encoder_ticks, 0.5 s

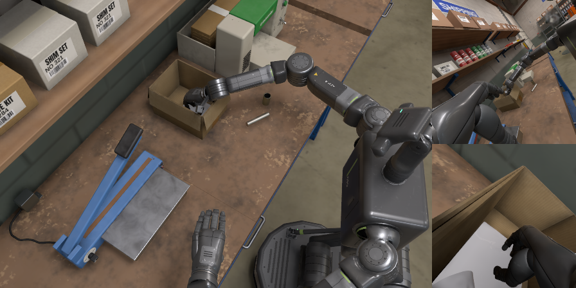R joints 88 42 -100 65 61 -53 58, 660 -348 27, 1 0 -100, 94 -34 1, 22, tips 15 21 124, 15 72 126, 6 44 74, -10 40 66, -22 40 60. L joints 66 43 -9 81 118 -103 -38, 440 262 340, 4 -54 -84, -6 84 -54, 96, tips 15 12 123, 21 -106 124, 4 -106 125, -13 -107 122, -28 -104 102. Torso joints 322. Camera 399 576 1294, 9 -52 -85, -98 -20 2
3051,2521,907,2791,2743,1443,2704,22,15,21,124,15,72,126,6,44,74,-10,40,66,-22,40,60,2800,2537,1948,2972,3391,876,1610,96,15,12,123,21,-106,124,4,-106,125,-13,-107,122,-28,-104,102,322

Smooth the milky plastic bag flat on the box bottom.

3033,2500,912,2743,2750,1465,2682,21,15,21,124,14,72,126,6,44,73,-10,40,66,-22,40,59,2804,2534,1944,2966,3388,875,1608,96,15,12,123,21,-106,124,4,-106,125,-13,-107,122,-28,-104,102,321
